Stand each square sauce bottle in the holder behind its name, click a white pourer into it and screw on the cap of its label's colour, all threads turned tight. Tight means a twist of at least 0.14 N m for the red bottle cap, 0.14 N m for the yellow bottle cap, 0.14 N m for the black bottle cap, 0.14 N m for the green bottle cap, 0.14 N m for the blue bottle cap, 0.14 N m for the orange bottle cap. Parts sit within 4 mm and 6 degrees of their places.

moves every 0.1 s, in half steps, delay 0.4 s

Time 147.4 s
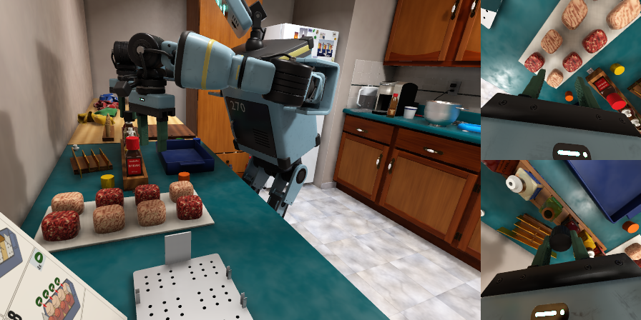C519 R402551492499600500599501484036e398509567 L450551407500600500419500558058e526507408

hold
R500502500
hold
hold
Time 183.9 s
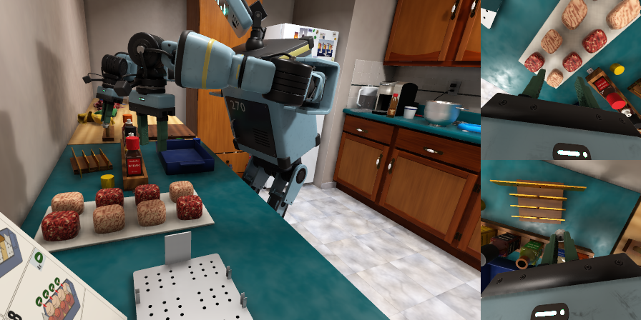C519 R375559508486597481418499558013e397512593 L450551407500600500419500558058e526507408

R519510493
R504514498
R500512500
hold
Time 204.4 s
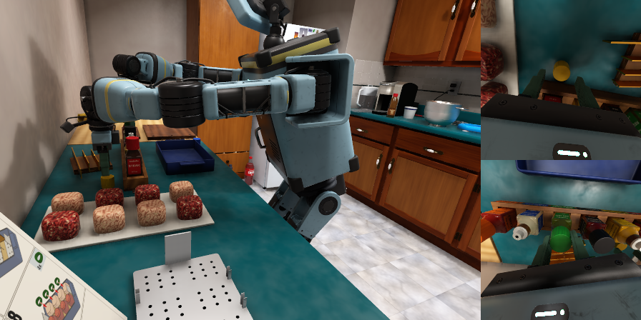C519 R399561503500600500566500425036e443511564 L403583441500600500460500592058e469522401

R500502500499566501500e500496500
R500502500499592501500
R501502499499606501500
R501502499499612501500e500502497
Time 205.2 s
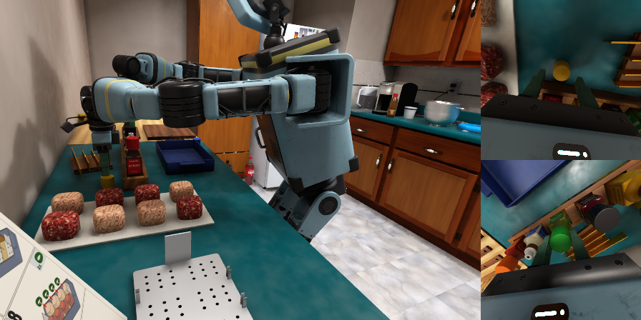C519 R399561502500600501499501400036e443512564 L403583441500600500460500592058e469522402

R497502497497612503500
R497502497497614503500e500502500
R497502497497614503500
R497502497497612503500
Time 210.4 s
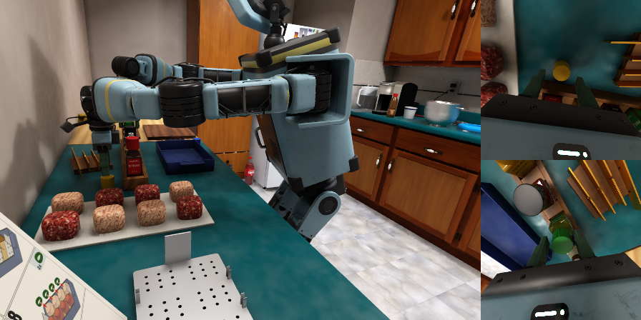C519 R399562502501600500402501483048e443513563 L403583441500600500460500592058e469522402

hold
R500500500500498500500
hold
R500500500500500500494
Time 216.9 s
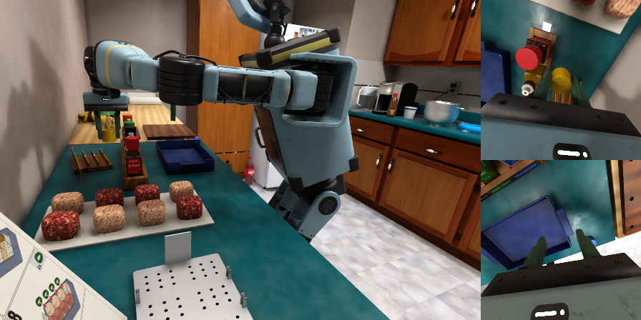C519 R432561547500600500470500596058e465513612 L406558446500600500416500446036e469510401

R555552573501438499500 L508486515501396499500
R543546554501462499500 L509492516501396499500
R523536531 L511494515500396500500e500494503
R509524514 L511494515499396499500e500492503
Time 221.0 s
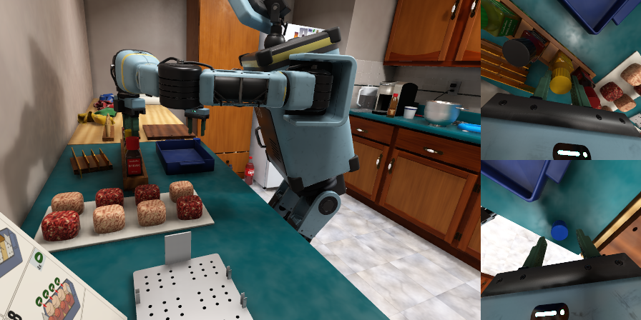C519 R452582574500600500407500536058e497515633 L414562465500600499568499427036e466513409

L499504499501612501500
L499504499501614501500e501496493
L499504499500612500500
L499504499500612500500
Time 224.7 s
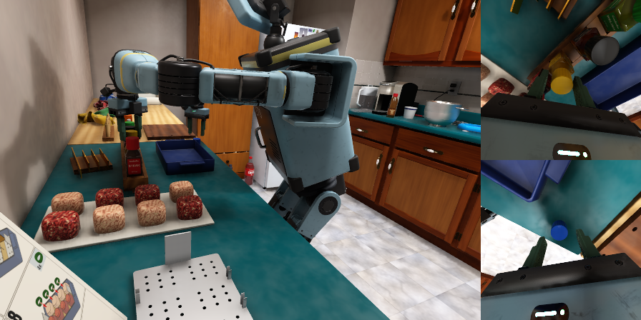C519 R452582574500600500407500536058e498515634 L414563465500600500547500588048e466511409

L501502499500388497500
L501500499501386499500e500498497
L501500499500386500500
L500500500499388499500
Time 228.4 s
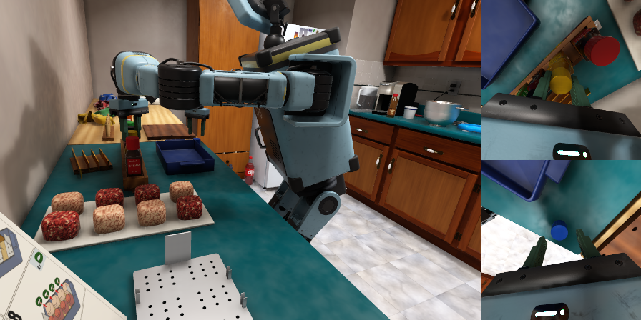C519 R452582574500600500407500536058e498515634 L414563465500600500440500420036e466513408

L497502497499606501500
L499502499499608501500
L497502500500608503500
L497502500500606503500e500496500
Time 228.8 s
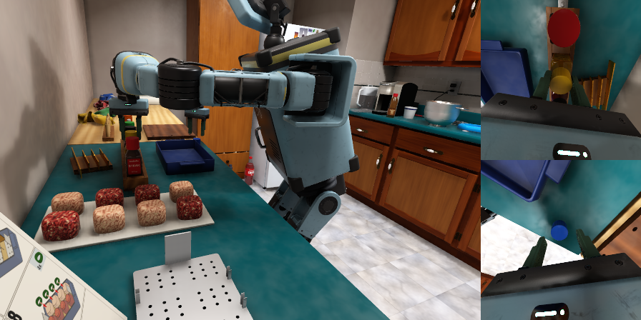C519 R452582574500600500407500536058e498515634 L414563465500600501401500487036e466513408

L497502500500608503500
L497502500499608501500
L497502500499596501500
L499502499501580501500e499494499
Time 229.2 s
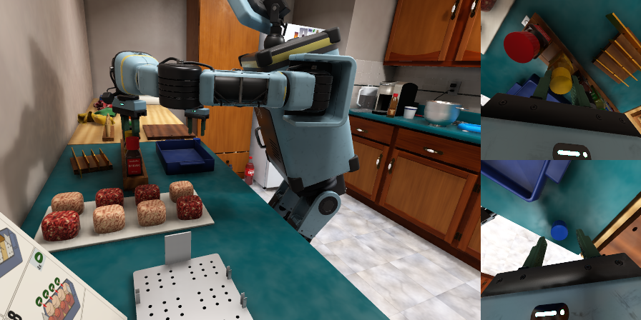C519 R452582574500600500407500536058e497515634 L414564465500600501421500561036e466513408

L497502500501562501500
L497502500500548503500
L497502500500528503500
hold
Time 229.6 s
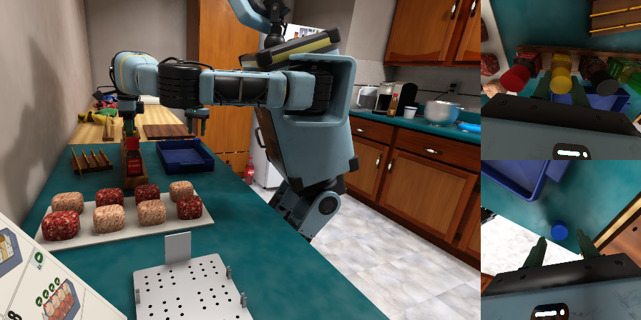C519 R452582574500600500407500536058e498515633 L414564465501600500482500598036e466513409

hold
R503518500500502500500 L497500500499492501500
R507536501500504500500 L497500500499486501512
R507548501 L499500499500488500500
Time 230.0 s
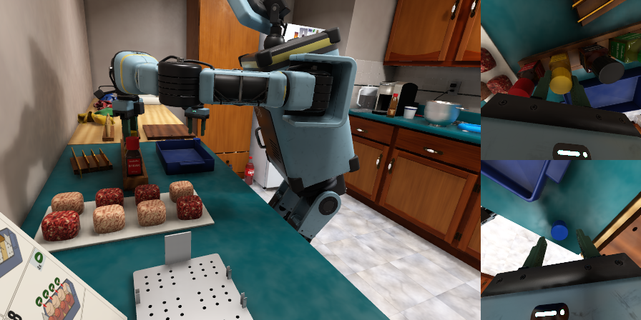C519 R452582574500600500407500536058e498515634 L414564465501600501510499599036e466512409

R503546500 L500500500
R501534499
R500518500500500500473
R500506500500498500500
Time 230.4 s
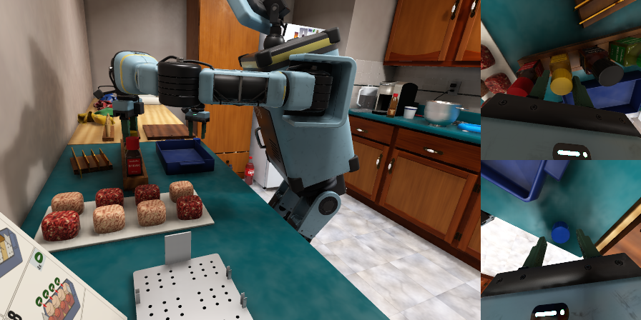C519 R453587574500600500408500538058e498516634 L413564465501600500505500600048e466512409

R500500500500496500500
hold
R500500500
hold
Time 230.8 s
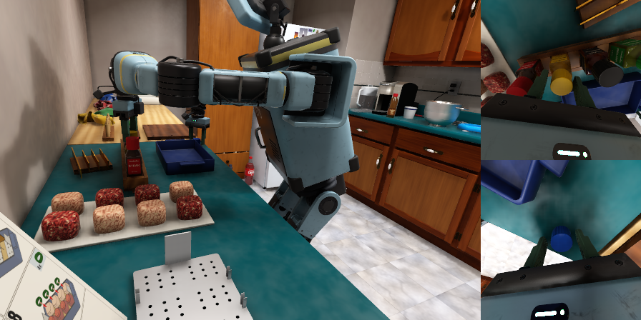C519 R453593574500600500408500538048e496518633 L413564465501600500504500600048e466512409

R500500500500500500495
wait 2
R500484500 L500492500
R496462496500498500500 L500482500499500501524
R478438480500486500500 L500464500
R457426464500470500500 L500454500
R443432452503444500500 L500454500
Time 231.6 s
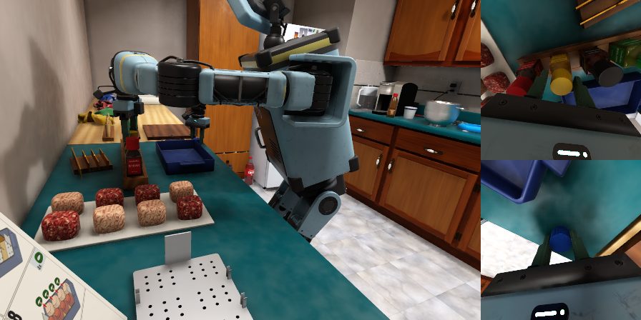C519 R453593574500600500407500537036e496518633 L413564465501600500504500600048e466512409

R440446450503422500500e426498460 L500464500
R439456448501412499500e428494460 L499478499
R437458447500410500500e431494454 L500486500
R439464445501408499500e432496450
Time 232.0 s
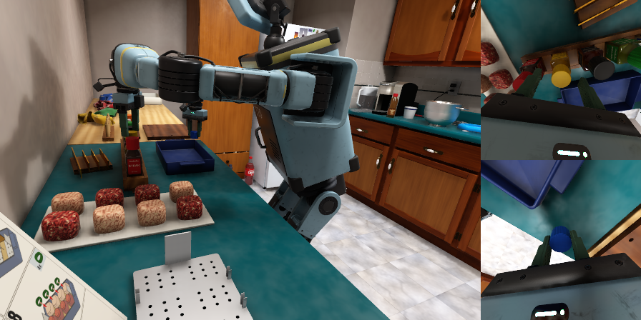C519 R450583571500600500404500530036e492517631 L413558465500600500504500600072e466509409

R437464447501408501500e436492446
R437466447501408501500e439492443
R437464447501408501500e444490445
R439466445501408499500e444488437
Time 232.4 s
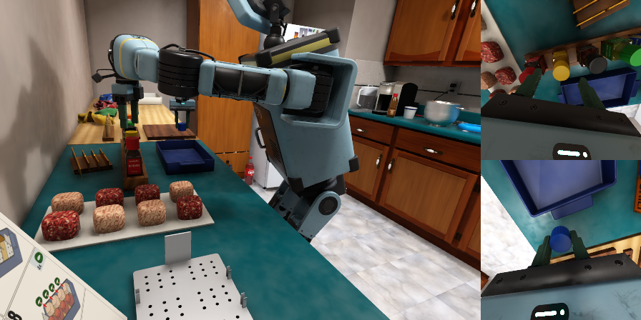C519 R436571559500600500406500465036e477516622 L413552465500600500504500600072e466506410

R439466445501408499500e450486436
R436464446501408501500e454484435
R437466447503408500500e456484432
R436464446503410500500e459482426
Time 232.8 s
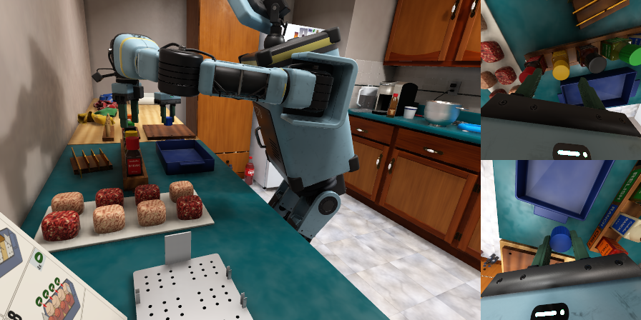C519 R422563547500600500450500414036e464515610 L413551465500600500504500600072e466506410

R437466444501416499500e464480423
R442470448500442500500
R449478458500468500500
R470496476501486501500
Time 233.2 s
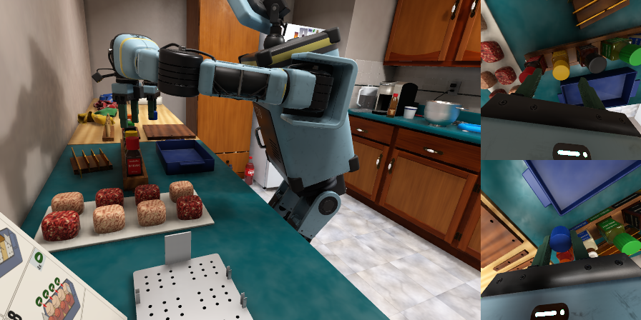C519 R410557537500600500507500400036e453511596 L413551465500600500503500600072e466506410

R488512489
R499516499499500501500 L500498500
R500508500
R499502501
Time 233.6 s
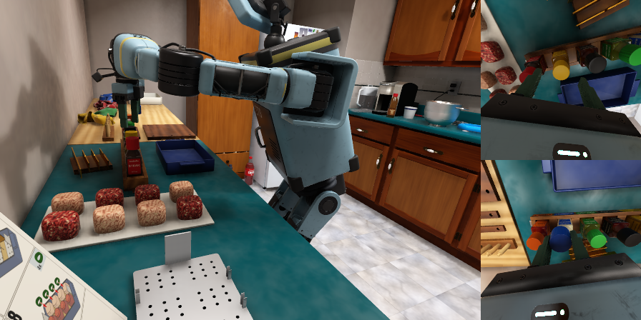C519 R396550525501600500556500417036e446507580 L413551465500600500503500600072e466506410

R500502500
hold
R500500500
hold
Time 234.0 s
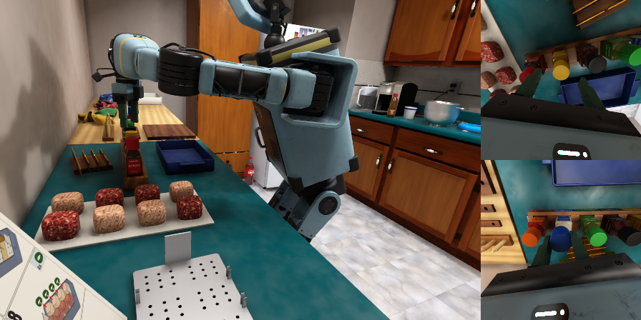C519 R395552523500600500558500418036e446508578 L413551465500600500504500600072e466506410

hold
R491504492
R485510484
R483520483
R487524488
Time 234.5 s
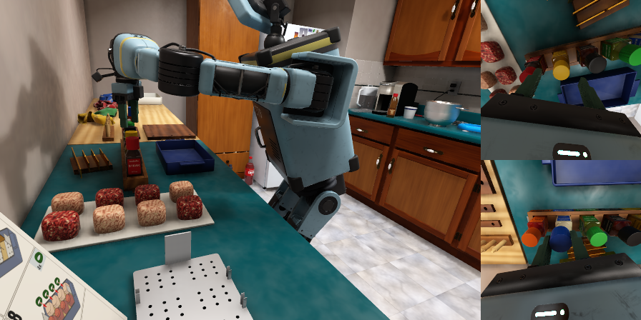C519 R394552523500600500558500418036e446509578 L413551465500600500503500600072e466506410

R493526493
R497524497
R500520500
R500516500
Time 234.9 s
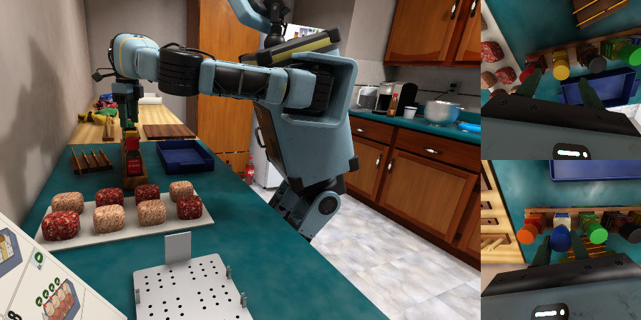C519 R392554521500600500558500418036e445509575 L413551465500600500503500600072e466506410

R500512500
R500508500
R500504500
hold
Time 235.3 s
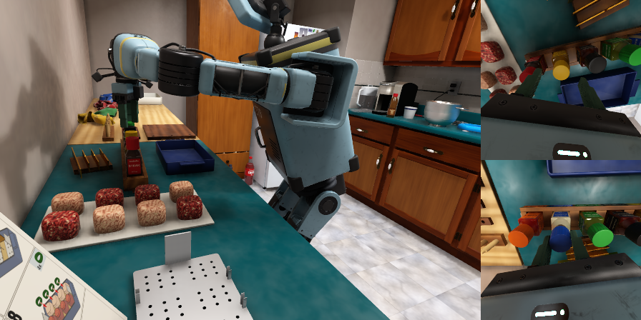C519 R391559520500600500558500418036e445512574 L413551465500600500504500600072e466506410

hold
R500502500500532500500
R501502499499568501500e500498503
R501502499499594501500
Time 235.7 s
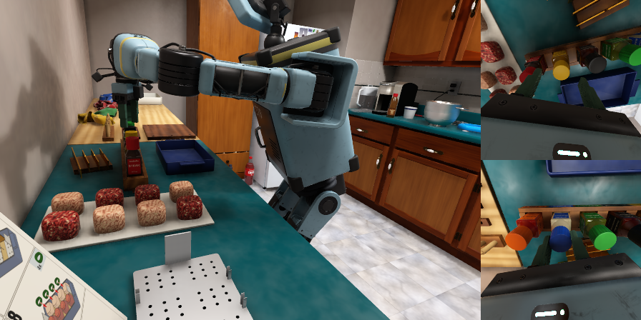C519 R391561520500600500558500418036e445513574 L413551465500600500504500600072e466506410

R500502500499606501500
R501502499497612503500e500500500
R501502499497614503500
R500502497497614503500
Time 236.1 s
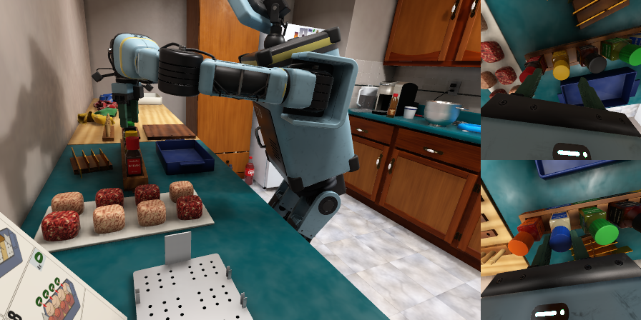C519 R391561520500600500544500410036e445513574 L413551465500600500503500600072e466506410

R498502496496614502500
R498502496496614502500e499500499
R500502497496614502500
R499502499497614503500
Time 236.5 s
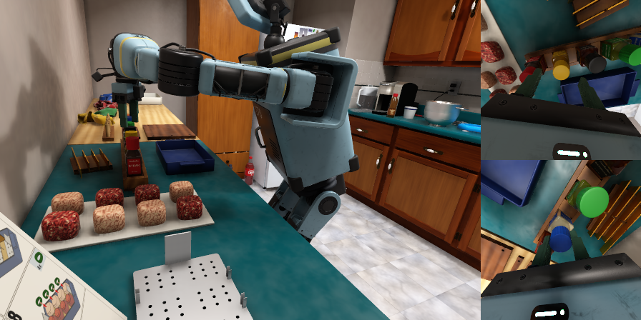C519 R391561520499600501457500410036e445513574 L413551465500600500503500600072e466505410

R497502497497614503500
R497502497497616503500e500502497
R496502499496614504500
R497502500496614504500
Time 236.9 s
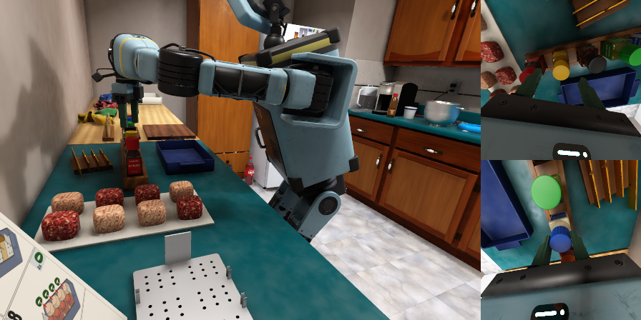C519 R391562520500600501404500472036e444514573 L413551465500600500504500600072e466506410

R497502500497616503500e500502503
R497502500499614504500
R497502500499614504500
R499502501497616503500
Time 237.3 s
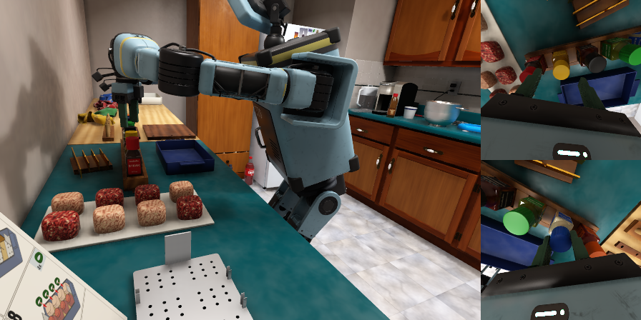C519 R391562520501600501410500544036e444515572 L413551465500600500504500600072e466506410

R497502503497616503500e501502501
R499502501497616503500
R499502501497614503500
R500502500497614503500e500504506
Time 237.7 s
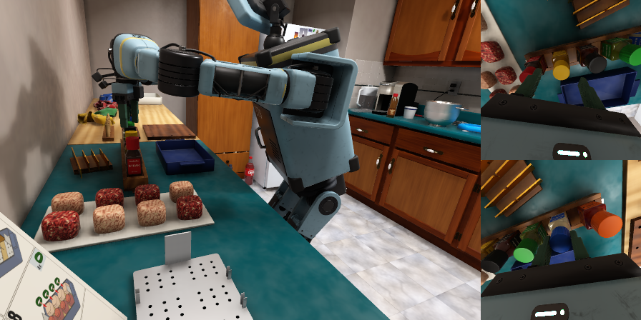C519 R391562520500600501483500599036e444516572 L413551465500600500504500600072e466506410

R500502500497614503500
R500502500497616503500
R499502499497614503500
R499502499497614503500e501502501
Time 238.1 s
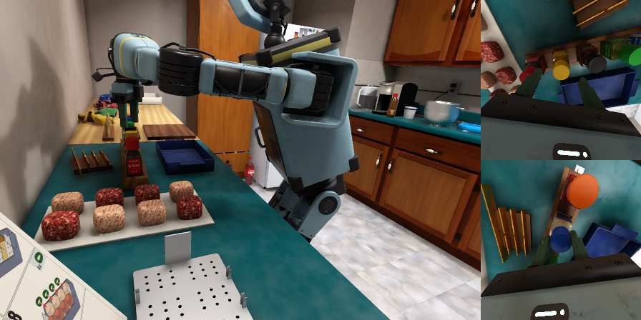C519 R391562520501600500563500578036e445517572 L413551465500600500503500600072e466506410

R499502499499608504500
R500502500499568504500
R500502500500526503500
hold
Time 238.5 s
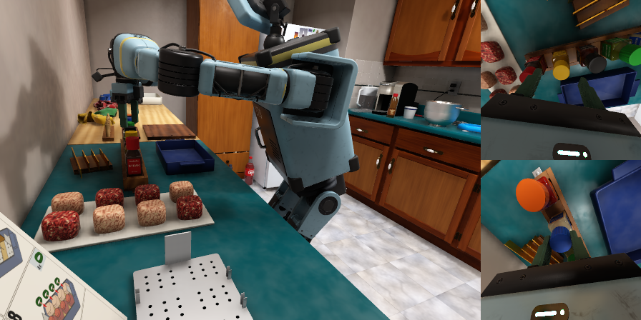C519 R391562520501600500600499505036e445518573 L413551465500600500504500600072e466506410

hold
R497502500500500500512
hold
hold
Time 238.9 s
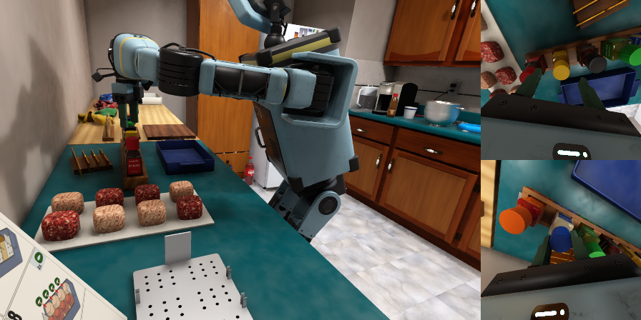C519 R391562520500600500589499455036e445518573 L413551465500600500503500600072e466506410

hold
R500498500500494500500
R500500500500464500500
R500500500500430500500
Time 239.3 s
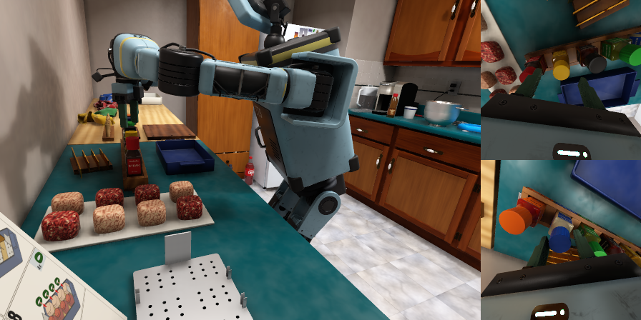C519 R391562520501600500589499454048e445519572 L413551465500600500503500600072e466506410

R500500500501406499500
R500500500501396499500e499490501
R499500499501392499500
R497500500501390499500
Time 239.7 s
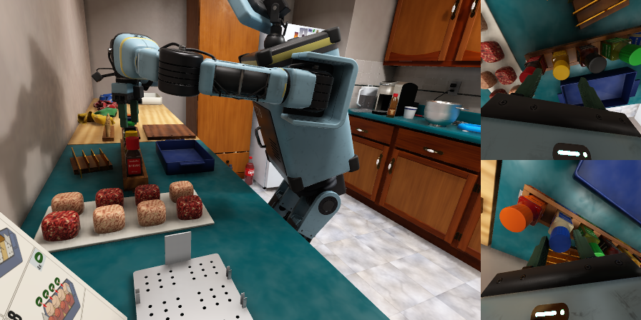C519 R391562520500600500593499464048e445518573 L413551465500600500504500600072e466506410

R499498499501392499500 L500500500
R500500500501392499500
R500500500503390500500e499488501
R500500500503390500500
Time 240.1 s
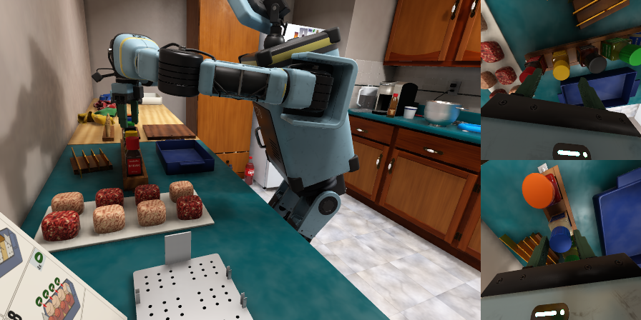C519 R391563520500600500593500536048e445517573 L413551465500600500504500600072e466506410

R499500499503392497500
R499500499503392497500
R501500499501392499500
R501500499501392499500
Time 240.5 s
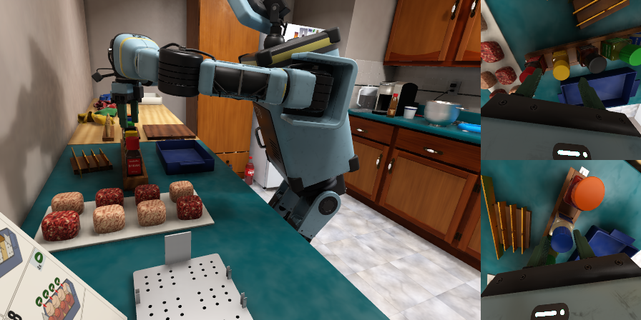C519 R390563520500600500538500593048e445516573 L413551465500600500504500600072e466506410

R500500500501392499500e499492499
R500500500503392497500
R500500500501392499500
R503502500501390499500
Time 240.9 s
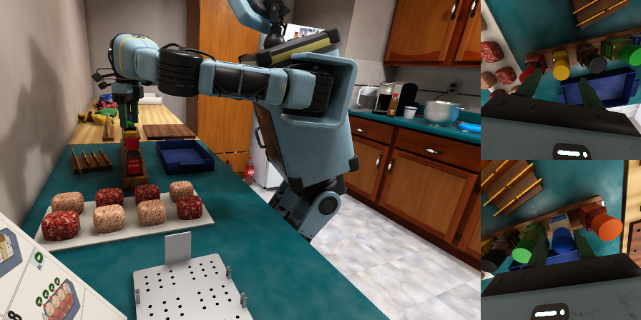C519 R390562520500600500460500592048e444516573 L413551465500600500503500600072e466506410

R501500501501390499500
R501500499503394497500e500492500
R501500499501404499500
R500498500501420499484
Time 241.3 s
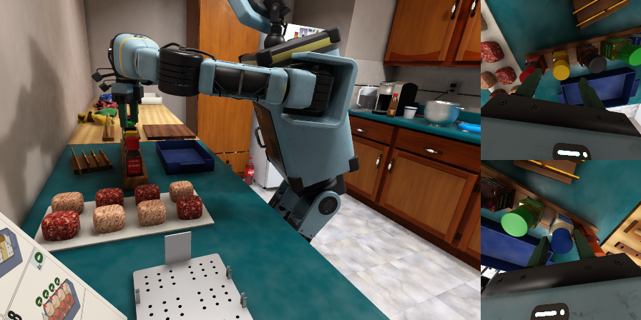C519 R391562520500600500406500535048e445515573 L413551465500600500503500600072e466506410

R500500500500454500500
R500500500501482501500
hold
R500500500500500500500
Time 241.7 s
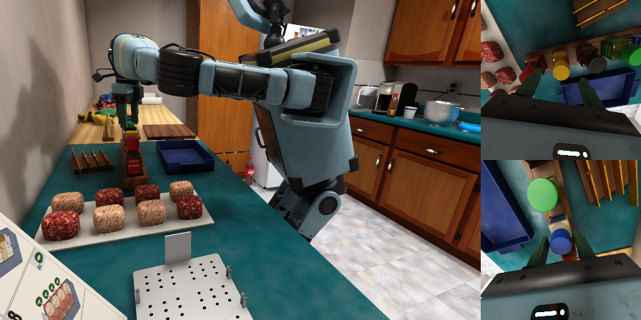C519 R391562519500600500409500459048e445514573 L413551465500600500504500600072e466506410

R500500500500502500494
hold
R500500500500500500500
hold
